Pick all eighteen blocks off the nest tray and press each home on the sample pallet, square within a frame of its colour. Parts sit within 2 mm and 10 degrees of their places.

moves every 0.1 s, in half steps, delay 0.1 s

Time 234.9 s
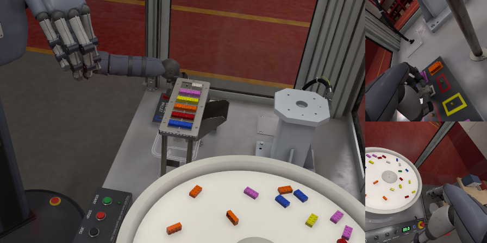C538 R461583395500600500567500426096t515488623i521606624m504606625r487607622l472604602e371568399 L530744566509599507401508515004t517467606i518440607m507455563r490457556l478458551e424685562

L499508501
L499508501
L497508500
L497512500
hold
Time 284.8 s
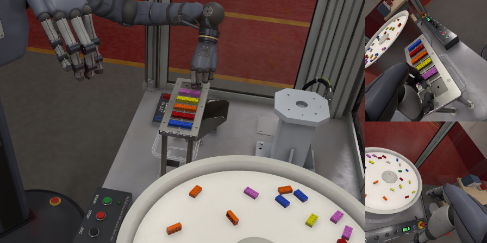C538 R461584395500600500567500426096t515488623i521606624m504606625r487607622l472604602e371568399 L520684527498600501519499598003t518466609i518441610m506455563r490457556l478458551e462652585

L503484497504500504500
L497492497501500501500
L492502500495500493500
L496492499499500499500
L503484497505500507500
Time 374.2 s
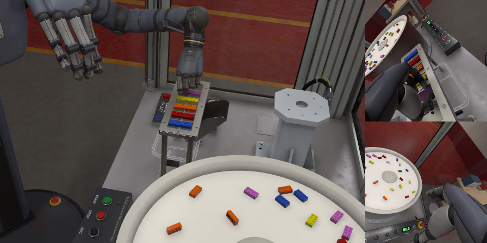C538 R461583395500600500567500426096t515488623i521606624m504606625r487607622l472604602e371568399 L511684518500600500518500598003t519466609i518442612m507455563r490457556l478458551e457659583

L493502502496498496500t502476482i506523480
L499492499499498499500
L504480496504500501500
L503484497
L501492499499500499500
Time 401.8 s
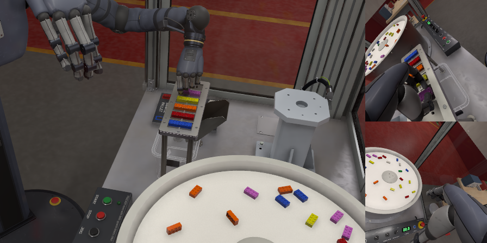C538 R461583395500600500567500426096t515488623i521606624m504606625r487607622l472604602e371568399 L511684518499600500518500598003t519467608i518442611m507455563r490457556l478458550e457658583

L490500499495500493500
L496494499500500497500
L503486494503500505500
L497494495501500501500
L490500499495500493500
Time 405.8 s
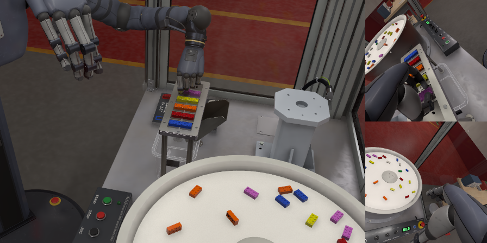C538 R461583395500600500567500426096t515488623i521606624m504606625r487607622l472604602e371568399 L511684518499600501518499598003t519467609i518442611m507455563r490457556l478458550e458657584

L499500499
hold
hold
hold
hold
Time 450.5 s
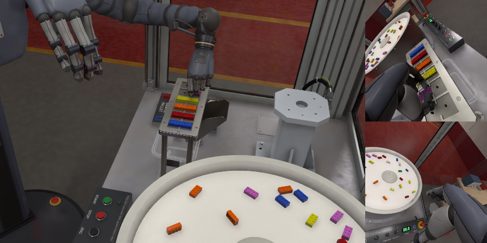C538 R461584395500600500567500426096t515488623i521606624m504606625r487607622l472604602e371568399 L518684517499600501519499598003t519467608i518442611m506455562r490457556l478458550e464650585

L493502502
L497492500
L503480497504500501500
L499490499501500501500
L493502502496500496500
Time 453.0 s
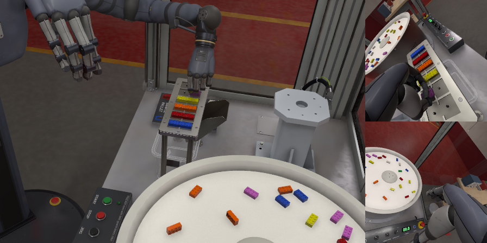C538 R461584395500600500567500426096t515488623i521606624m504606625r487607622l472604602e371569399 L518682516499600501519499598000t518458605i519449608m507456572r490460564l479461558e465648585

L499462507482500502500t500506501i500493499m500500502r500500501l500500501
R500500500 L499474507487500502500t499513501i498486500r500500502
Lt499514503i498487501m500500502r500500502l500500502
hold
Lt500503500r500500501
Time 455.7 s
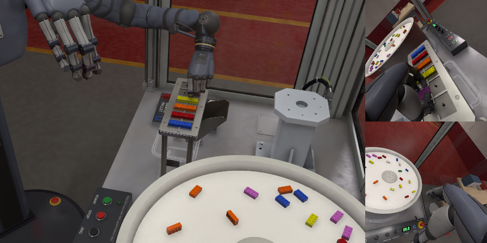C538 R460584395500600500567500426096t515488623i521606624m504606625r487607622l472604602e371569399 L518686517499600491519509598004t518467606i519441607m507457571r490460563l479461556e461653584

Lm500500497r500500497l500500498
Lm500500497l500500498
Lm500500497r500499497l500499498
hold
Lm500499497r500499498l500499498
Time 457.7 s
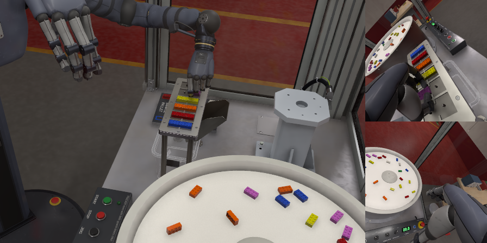C538 R461584395500600500567500426096t515488623i521606624m504606625r487607622l472604602e371569399 L518686517499600494519506598004t518467607i518441608m506455562r490457555l478458550e462652585

L500496500503500500500t502486492i502514492r500500501
L499496499504500498500t502484490i501515490
L501494499t503481488i504517488
L500494500503500500500t503479487i504519486
L499494499503500500500t502478486i503520485
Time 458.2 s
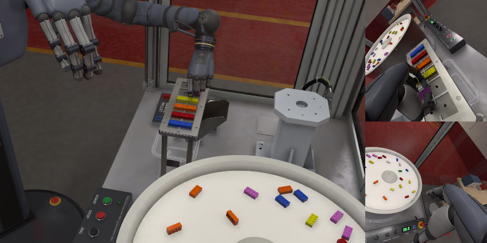C538 R461584395500600500567500426096t515488623i521606624m504606625r487607622l472604602e371569399 L518685517500600497519503598004t518467607i519441608m507454562r490457556l478458551e463651585

L500492500504500498500i504520485
L500492500
L499492499
L499490499
hold
L499488499501500499500
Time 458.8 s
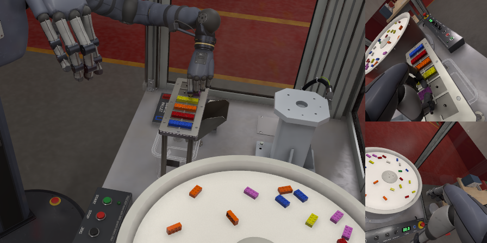C538 R461584395500600500567500426096t515488623i521606624m504606625r487607622l472604602e371569399 L518685517500600499519501598004t518467608i519442609m507454562r490457556l478458551e463650585

hold
L500486497t503476484i505522484
L500484497
L500484497500500500500
L503482497501500501500
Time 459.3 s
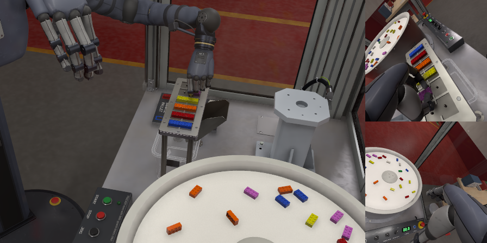C538 R461584395500600500567500426096t515488623i521606624m504606625r487607622l472604602e371569399 L518684517500600500519500598004t518467608i518442610m507454562r490457556l478458551e464650585

L504486498
L497496500497498497500
L493500502496498496500
L500490500500500500500
L503486497
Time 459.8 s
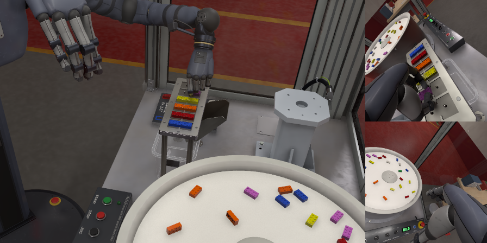C538 R461584395500600500567500426096t515488623i521606624m504606625r487607622l472604602e371568399 L518684517501600499519501598004t518467608i518442610m507454562r490457556l478458551e463650585

L497494500500500500500
L493500502497498497500
L500488497500500500500
L503484497504500501500
L497494500499500499500
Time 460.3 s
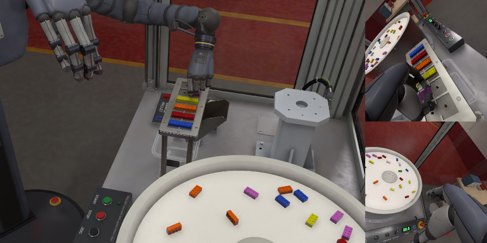C538 R461584395500600500567500426096t515488623i521606624m504606625r487607622l472604602e371569399 L518684517499600501519500598004t518467609i518442610m507454562r490457556l478458551e464650585

L493498502
L499488499500500500500
L503482497504500501500
L497494500500500500500
L493498502496498496500
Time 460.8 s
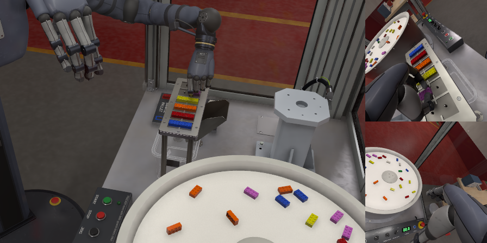C538 R461584395500600500567500426096t515488623i521606624m504606625r487607622l472604602e371569399 L518684517499600501519499598004t518467609i518442610m507454562r490457556l478458551e464649585

L500486497500498500500
L504480496504500501500
L497492500499500499500
L493498502
L499486499500500500500
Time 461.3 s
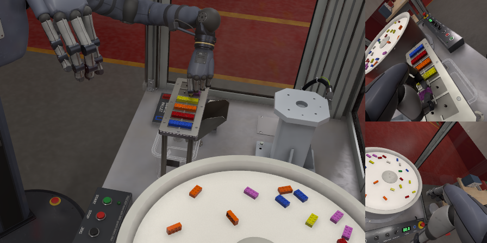C538 R461584395500600500567500426096t515488623i521606624m504606625r487607622l472604602e371569399 L518684517500600499518500598004t518467609i518442611m507454562r490457556l478458551e464650585

L503480497504500501500
L497492500499500499500
L493498502
L500486497500500500500
L504480496504500501500
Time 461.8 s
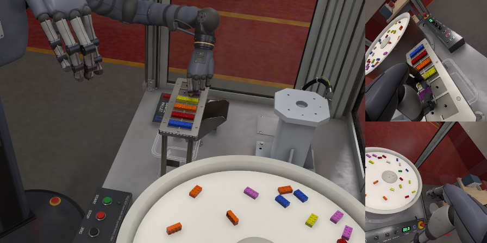C538 R461584395500600500567500426096t515488623i521606624m504606625r487607622l472604602e371569399 L518684517501600500519500598004t518467609i518442611m507454562r490457556l478458551e463650585

L497492500499500499500
L493498502
L499486499500498500500
L503480497504500501500
L497492500499500499500
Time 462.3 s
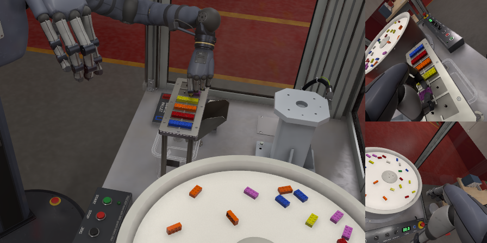C538 R461584395500600500567500426096t515488623i521606624m504606625r487607622l472604602e371569399 L518684517499600501519499598004t518467609i518442611m507454562r490457556l478458551e464650585

L493498502
L499486499501498499500
L504480496504500501500
L497492500499500499500
L493498502494500497500
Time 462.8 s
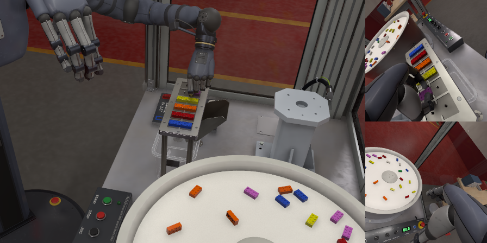C538 R461584395500600500567500426096t515488623i521606624m504606625r487607622l472604602e371569399 L518684517499600501519499598004t519467609i518442611m507454562r490457556l478458551e464649585

L499486499500500500500e506488503
L504478496506500503500
L503484497503500500500
L500490500497498497500
hold
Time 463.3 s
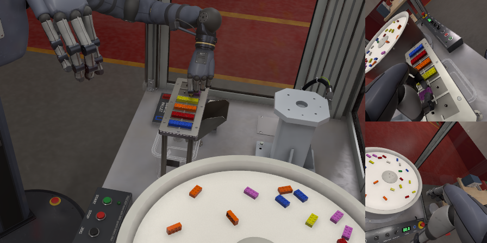C538 R461584395500600500567500426096t515488623i521606624m504606625r487607622l472604602e371568399 L518684517499600501519499598004t519467609i518442611m507454562r490457556l478458551e465648585

hold
hold
L494498500497500497500
L493502502
L499490499501500501500
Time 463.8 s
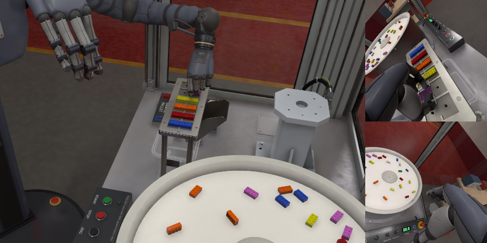C538 R461584395500600500567500426096t515488623i521606624m504606625r487607622l472604602e371568399 L518684517501600499519501598004t518467609i518442611m507454562r490457556l478458551e464649585

L504480496504500504500
L499490499500500500500
L493502502496498496500
L497490500499498499500
L504480496506500503500
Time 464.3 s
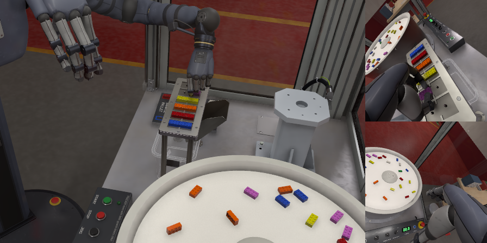C538 R461584395500600500567500426096t515488623i521606624m504606625r487607622l472604602e371568399 L518684517501600499518501598004t518467609i518442611m507454562r490457556l478458551e463650585

L499490499501500501500
L493502502494500497500
L497490500499500499500
L503480497504500501500
L499490499501500501500
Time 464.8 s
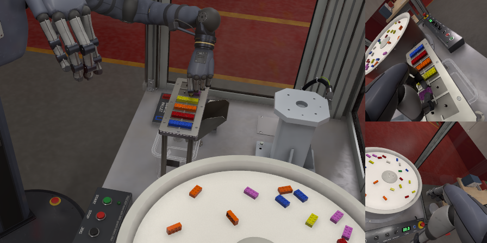C538 R461584395500600500567500426096t515488623i521606624m504606625r487607622l472604602e371568399 L518684517500600501519499598004t519467609i518442611m507454562r490457556l478458551e464649585

L493502502496498496500
L497490500499498499500
L503480497504500501500
L499490499501500501500
L493502502494500497500
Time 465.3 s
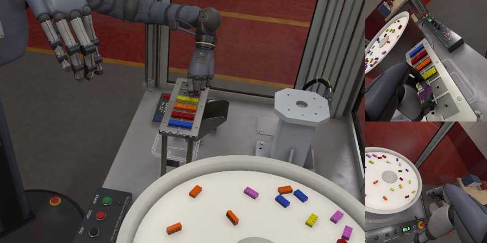C538 R461584395500600500567500426096t515488623i521606624m504606625r487607622l472604602e371568399 L518684517499600502519499598004t519467609i518442611m507454562r490457556l478458551e464649585

L497490500499500499500
L503480497504500501500
L499490499501500501500
L493502502496498496500
L497490500499498499500
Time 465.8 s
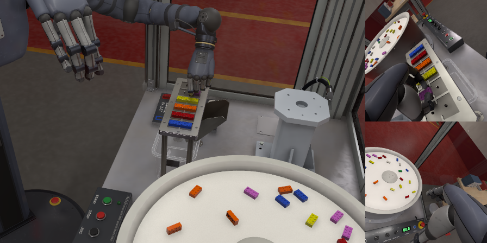C538 R461584395500600500567500426096t515488623i521606624m504606625r487607622l472604602e371568399 L518684517500600500519500598004t519467609i518442611m507454562r490457556l478458551e464649585

L503480497506500503500
L499490499501500501500
L493502502496500496500
L497490500499500499500
L503480497504500501500
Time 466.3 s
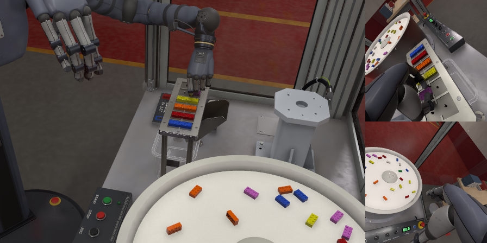C538 R461584395500600500567500426096t515488623i521606624m504606625r487607622l472604602e371568399 L518684517501600499519500598004t519467609i518442611m507454562r490457556l478458551e463650585

L499490499501500501500
L493502502494500497500
L497490500499498499500
L503480497504500501500
L499490499501500501500
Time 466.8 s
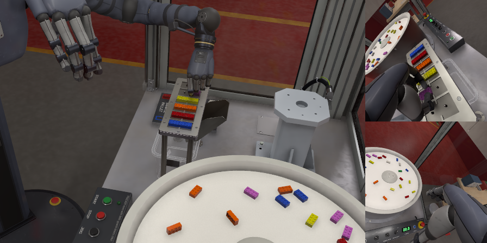C538 R461584395500600500567500426096t515488623i521606624m504606625r487607622l472604602e371568399 L518684517500600501519499598004t519467609i518442611m507454562r490457556l478458551e464650585

L493502502496498496500
L497490500499500499500
L503480497506500503500
L499490499501500501500
L493502502496500496500
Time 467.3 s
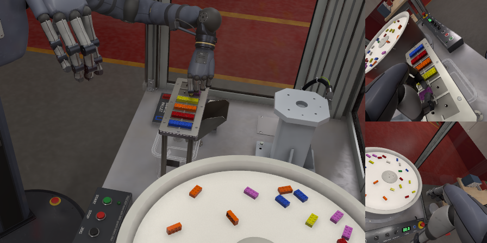C538 R461584395500600500567500426096t515488623i521606624m504606625r487607622l472604602e371568399 L518684517499600502519498598004t519467609i518442611m507454562r490457556l478458551e465649585

L497490500499500499500
L503480497504500501500
L499490499501500501500
L493502502494498497500
L497492500499498499500
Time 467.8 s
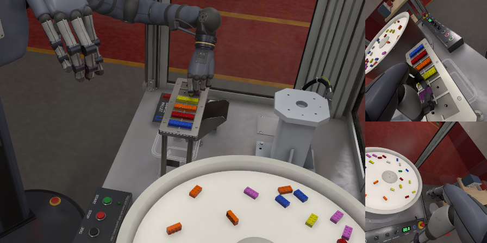C538 R461584395500600500567500426096t515488623i521606624m504606625r487607622l472604602e371568399 L518684517500600500519500598004t519467609i518442611m507454562r490457556l478458551e464649585

L503480497506500503500
L499490499501500501500
L493502502494500497500e489504509
L497492500499500499500
L503480497504500501500
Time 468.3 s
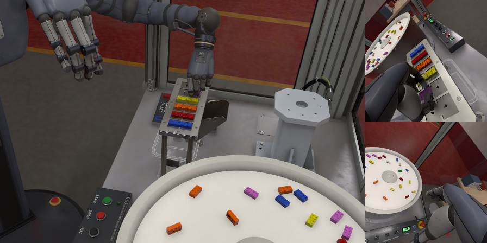C538 R461584395500600500567500426096t515488623i521606624m504606625r487607622l472604602e371569399 L518684517501600499519501598004t519467609i518442611m507454562r490457556l478458551e463650585

L499490499501500501500
L493502502496498496500
L497492500499498499500
L503480497506500503500
L499492499501500501500
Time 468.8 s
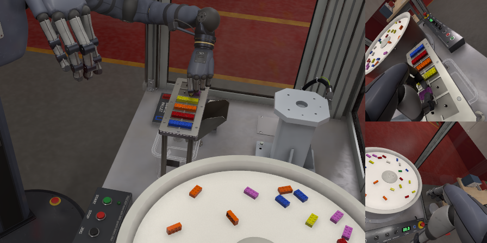C538 R461584395500600500567500426096t515488623i521606624m504606625r487607622l472604602e371569399 L518684517500600501519499598004t519467609i518442611m507454562r490457556l478458551e464649586

L493502502494500497500
L497492500499500499500
L503480497506500503500
L499492499501500501500
L493502502494498497500
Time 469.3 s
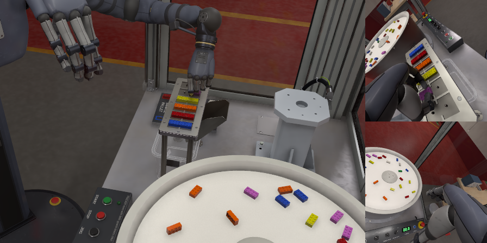C538 R461584395500600500567500426096t515488623i521606624m504606625r487607622l472604602e371569399 L518684517499600502519498598004t519467609i518442611m507454562r490457556l478458551e465648585

L497492500497498497500
L503480497504500501500
L499492499501500501500
L493502502496500496500
L497492500499500499500
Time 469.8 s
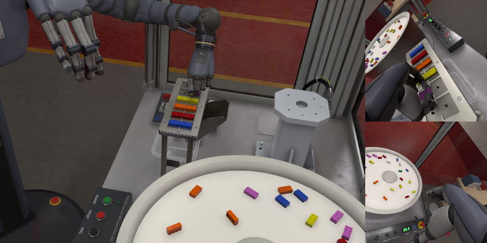C538 R461584395500600500567500426096t515488623i521606624m504606625r487607622l472604602e371569399 L518684517500600500518500598004t519467609i518442611m507454562r490457556l478458551e464649585

L503482497504500504500
L499492499501500501500
L493502502496500496500
L497492500499500499500
L503482497504500504500
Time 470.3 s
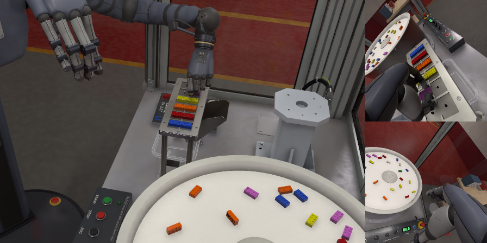C538 R461584395500600500567500426096t515488623i521606624m504606625r487607622l472604602e371569399 L518684517501600499519501598004t519467609i518442611m507454562r490457556l478458551e464649586

L499492499501500501500
L493502502496498496500
L497492500499498499500
L503482497504500501500
L499492499500500500500
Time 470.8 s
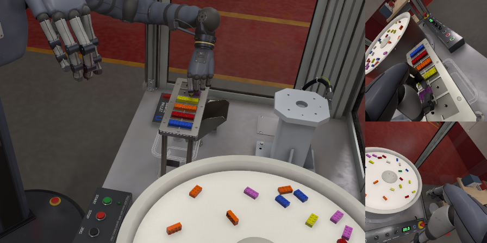C538 R461584395500600500567500426096t515488623i521606624m504606625r487607622l472604602e371569399 L518684517499600501519499598004t519467609i518442611m507454562r490457556l478458551e464649585

L493502502496500496500
L497492500499500499500
L504480496504500504500
L503484497
L499490499497498497500
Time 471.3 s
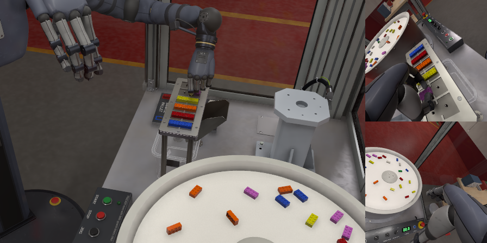C538 R461584395500600500567500426096t515488623i521606624m504606625r487607622l472604602e371569399 L518684517498600502519499598004t519467609i518442611m507454562r490457556l478458551e465649585

L499492499
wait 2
L499492499
hold
L494500500499500499500
L492504500497500497500
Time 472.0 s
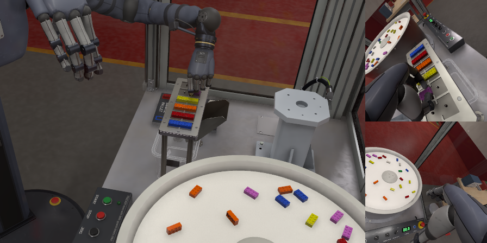C538 R461584395500600500567500426096t515488623i521606624m504606625r487607622l472604602e371569399 L518684517500600500519500598004t519467609i518442611m507454562r490457556l478458551e464649585

L499492499501500501500
L503482494506500505500
L497492497501500501500
L492502500496500496500
L497492500499500499500
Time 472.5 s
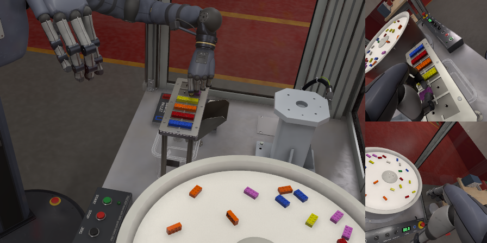C538 R461584395500600500567500426096t515488623i521606624m504606625r487607622l472604602e371569399 L518684517499600501519499598004t519467609i518442611m507454562r490457556l478458551e464649585

L503482497504500504500
L497492497501500501500
L492502500496500496500
L497492500499500499500
L503482497504500504500
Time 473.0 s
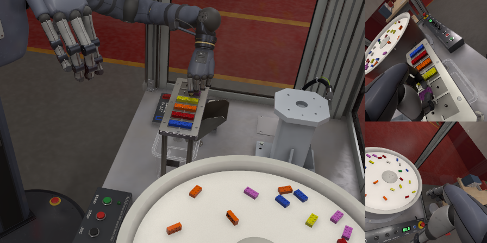C538 R461584395500600500567500426096t515488623i521606624m504606625r487607622l472604602e371569399 L518684517500600499519501598004t519467609i518442611m507454562r490457556l478458551e464650585

L497492497500500500500e504490504
L492502500494498495500
L497492500499498499500
L503482497504500504500
L497492497501500501500
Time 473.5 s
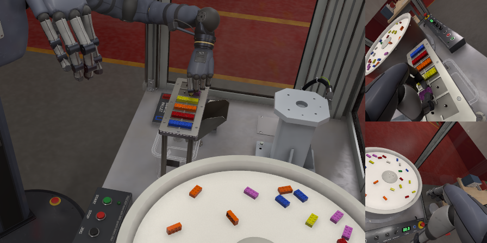C538 R461584395500600500567500426096t515488623i521606624m504606625r487607622l472604602e371569399 L518684517500600499518501598004t519467609i518442611m507454562r490457556l478458551e464649586

L492502500497500495500
L497492500500500497500
L503482497504500504500
L497492497501500501500
L492502500496500496500
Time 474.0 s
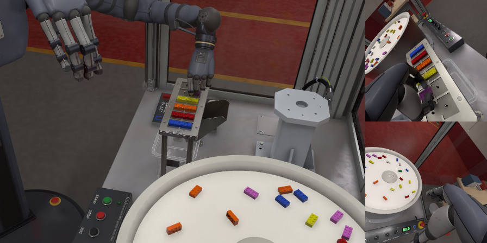C538 R461584395500600500567500426096t515488623i521606624m504606625r487607622l472604602e371569399 L518684517499600501519499598004t519467609i518442611m507454562r490457556l478458551e465648585

L497492500499498499500
L503482497504500504500
L497492497501500501500
L492502500494500495500
L497492500497500497500
